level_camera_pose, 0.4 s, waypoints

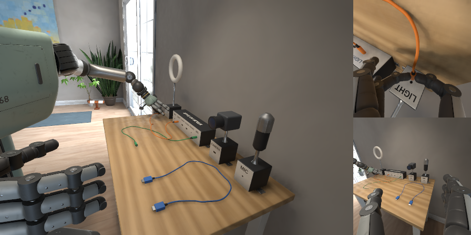R -144 152 195, 64 7 77, 77 -4 -63, 126, tips 0 -75 145, 23 74 147, 0 74 147, -23 74 147. L -79 391 1095, 69 72 -9, -38 46 80, 5, tips 0 14 129, 23 -77 145, 0 -9 131, -23 -77 145. Base. Camera 426, 2 35 93, 100 -6 0
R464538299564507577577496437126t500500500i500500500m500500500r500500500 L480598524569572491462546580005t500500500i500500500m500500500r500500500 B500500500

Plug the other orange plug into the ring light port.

L482597525569572492462546580000t500488492m500519486
